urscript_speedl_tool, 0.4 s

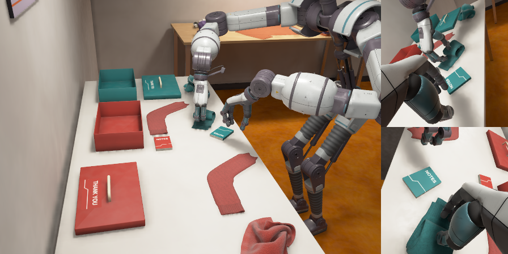R 74 740 1529, 7 95 32, -21 32 -92, 34, tips 21 31 153, 30 85 154, 5 85 154. L 209 687 1329, -1 100 0, 72 1 -69, 41, tips 21 -28 154, 30 -88 155, 6 -89 155. Base. Camera 789, 1 47 88, 100 -2 0

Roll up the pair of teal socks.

speedl(in_tool([0.001, -0.023, -0.035, -0.50, 0.00, 0.00]), a=5) # right
rq_move(166) # right
set_thumb([0.001, -0.008, 0.000]) # right
set_index([0.000, 0.008, 0.000]) # right
set_middle([0.000, 0.008, 0.000]) # right
speedl(in_tool([0.000, 0.000, 0.000, 0.00, 0.00, 0.00]), a=5) # left
rq_move(168) # left
set_thumb([0.000, 0.000, 0.000]) # left
set_index([0.000, 0.000, 0.000]) # left
set_middle([0.000, 0.000, 0.000]) # left
set_base([0.000, 0.000, 0.000])
